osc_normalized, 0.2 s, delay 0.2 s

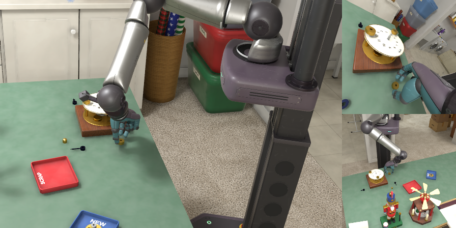R 444 101 30, 0 0 -100, -27 -96 0, 30, tips 15 24 124, 23 69 125, 6 70 125, -10 41 64, -21 39 59. Base. Camera 260 1416 977, 2 -84 -54, -99 -9 11

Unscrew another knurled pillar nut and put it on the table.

[0.078, -0.052, 0.106, -0.001, -0.002, -0.515, 0.37, 0.000, 0.000, 0.000, 0.000, 0.000, 0.000, 0.000, 0.000, 0.000, 0.000, 0.000, 0.000, 0.000, 0.000, 0.000, 0.000, 0.000, 0.000]
